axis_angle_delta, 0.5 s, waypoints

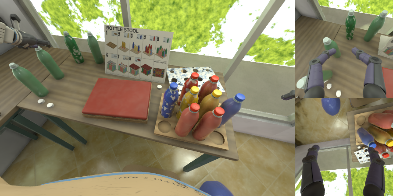R 331 -403 1128, 14 -5 -99, 29 96 0, 126, tips 0 -74 146, 0 74 147. L 576 622 1060, 71 26 -66, 31 -95 -4, 41, tips 0 29 146, 0 -29 146. Base. Head 9 53. Camera 92 13 1390, 59 9 -80, 16 -99 0

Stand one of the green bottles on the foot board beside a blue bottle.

right position: 0.0 0.0 0.0; rotation: 0.98 0.14 -0.11 0.1; thumb: 0.0 0.0 0.0; index: 0.0 0.0 0.0
left position: 2.7 7.8 0.1; rotation: -0.01 -0.55 0.83 10.7; gripper: 4.2; thumb: 0.0 0.0 0.0; index: 0.0 0.0 0.0
base: 0.0 0.0 0.0
